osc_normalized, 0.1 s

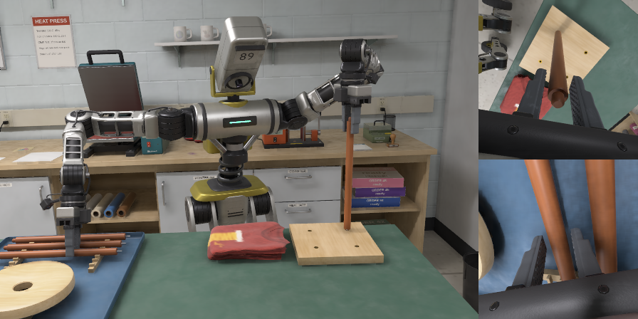R 315 -547 30, 33 -9 -94, -90 26 -34, 31. L 437 223 328, 0 0 -100, 100 6 0, 29. Base. Camera 1479 -404 553, -93 27 -25, 29 96 -3

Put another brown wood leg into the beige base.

[0.000, 0.002, -0.003, 0.000, 0.000, 0.000, 1.00, -0.001, 0.000, -0.002, 0.000, -0.001, 0.356, 0.47, 0.000, 0.000, 0.000]
